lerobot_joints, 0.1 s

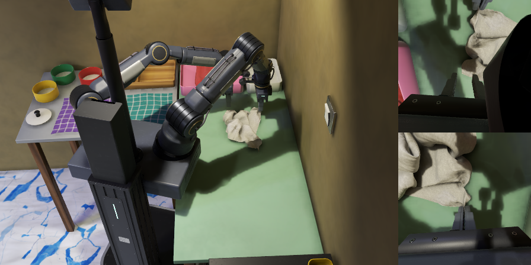R joints 27 46 3 84 -30 47 -111, 491 -407 41, -4 -1 -100, 96 29 -4, 2. L joints -40 89 16 38 -29 70 -21, 474 -260 63, -4 -5 -100, -98 -21 4, 33. Torso joints 537. Base. Camera -1072 -673 1368, 69 25 -68, 29 -95 -6
{"right_j1.pos": 26.9, "right_j2.pos": 46.5, "right_j3.pos": 2.8, "right_j4.pos": 84.0, "right_j5.pos": -30.1, "right_j6.pos": 46.7, "right_j7.pos": -111.4, "right_grip.pos": 2, "left_j1.pos": -39.7, "left_j2.pos": 88.9, "left_j3.pos": 15.7, "left_j4.pos": 37.7, "left_j5.pos": -29.0, "left_j6.pos": 70.2, "left_j7.pos": -21.4, "left_grip.pos": 30, "t1.pos": 536.6, "forward.pos": 0.0, "left.pos": 0.0, "turn_left.pos": 0.0}

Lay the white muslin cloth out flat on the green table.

{"right_j1.pos": 26.9, "right_j2.pos": 46.5, "right_j3.pos": 2.8, "right_j4.pos": 84.0, "right_j5.pos": -30.1, "right_j6.pos": 46.7, "right_j7.pos": -111.4, "right_grip.pos": 4, "left_j1.pos": -39.4, "left_j2.pos": 91.0, "left_j3.pos": 15.7, "left_j4.pos": 36.4, "left_j5.pos": -29.4, "left_j6.pos": 69.5, "left_j7.pos": -23.7, "left_grip.pos": 30, "t1.pos": 536.5, "forward.pos": 0.0, "left.pos": 0.0, "turn_left.pos": 0.0}
